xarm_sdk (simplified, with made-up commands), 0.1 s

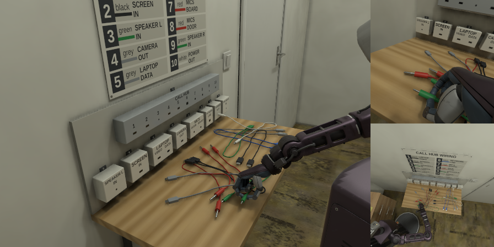R 452 -72 882, -26 42 -87, 85 52 0, 0, tips 15 29 90, 16 47 91, 5 36 57, -8 34 52, -18 34 47. Base. Camera -68 371 1422, 82 -41 -40, -47 -88 -5
arm.set_servo_cartesian([451.9, -71.7, 881.9, 179.9, -29.6, 121.6])
arm.set_gripper_position(0)
arm.move_thumb(14.7, 29.1, 89.9)
arm.move_index(15.7, 46.8, 91.5)
arm.move_middle(5.2, 36.4, 57.5)
arm.move_ring(-8.4, 33.9, 51.7)
arm.move_little(-17.5, 33.6, 46.8)
base.move(0.0, 0.0, 0.0)

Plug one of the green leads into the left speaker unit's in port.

arm.set_servo_cartesian([456.6, -79.8, 925.5, 180.0, -29.7, 122.1])
arm.set_gripper_position(2)
arm.move_thumb(15.7, 40.2, 84.6)
arm.move_index(17.6, 35.6, 85.2)
arm.move_middle(5.2, 36.4, 55.5)
arm.move_ring(-8.4, 33.9, 49.7)
arm.move_little(-17.5, 33.1, 45.5)
base.move(-0.2, 0.1, 0.0)
